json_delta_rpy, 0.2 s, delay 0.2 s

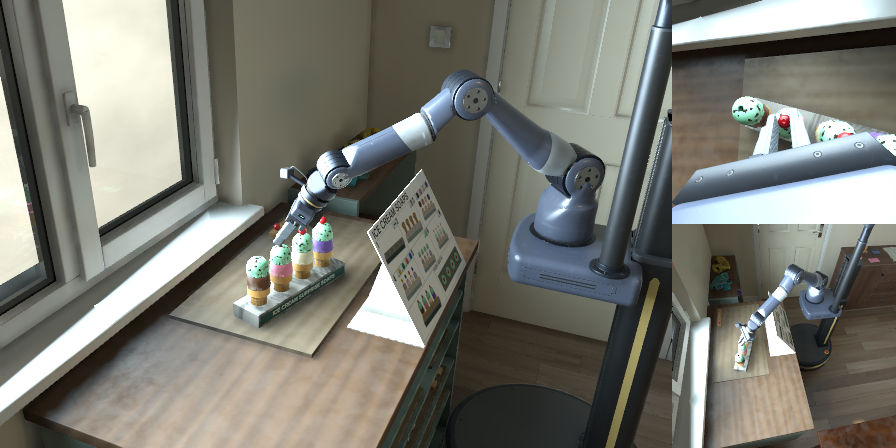R 675 387 189, 55 15 -82, 26 -96 0, 18. Base. Camera 26 1608 900, 34 -83 -44, -92 -39 2

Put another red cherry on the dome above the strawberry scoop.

{"arm": {"grip": 0.15}}
